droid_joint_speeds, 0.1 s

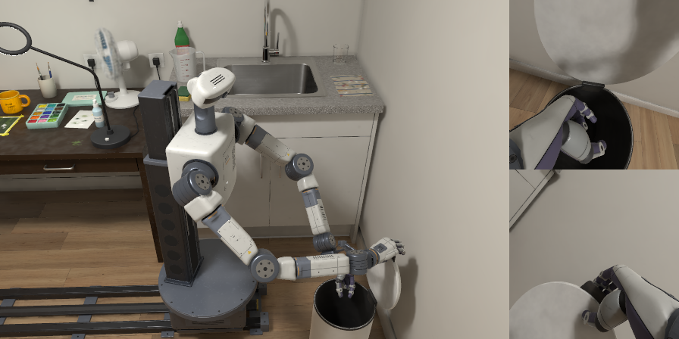R joints 44 13 -38 55 94 -28 -66, 745 -30 593, 43 43 -79, 53 59 61, 39, tips 15 20 125, 21 74 125, 4 73 125, -12 74 122, -28 77 109. L joints 61 2 -118 51 -145 24 -20, 608 -91 393, 12 -78 -61, -69 -51 51, 22, tips 15 -21 124, 16 -73 125, 6 -43 74, -10 -40 66, -21 -39 60. Torso joints 438. Base. Camera 501 -1208 1766, -18 79 -58, 98 22 -1

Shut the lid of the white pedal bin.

[0.00, 0.00, -0.01, 0.01, -0.01, 0.01, 0.01, 0.75, 0.000, 0.000, 0.000, 0.000, 0.000, 0.000, 0.000, 0.000, 0.000, 0.000, 0.000, 0.000, 0.000, 0.000, 0.000, 0.05, 0.28, 0.15, 0.44, -0.33, 0.23, 0.24, 0.74, -0.002, 0.031, 0.000, 0.000, -0.034, 0.001, 0.000, 0.000, 0.000, 0.000, 0.000, 0.000, 0.000, 0.000, 0.000, 0.000, 0.000, 0.000, 0.00]
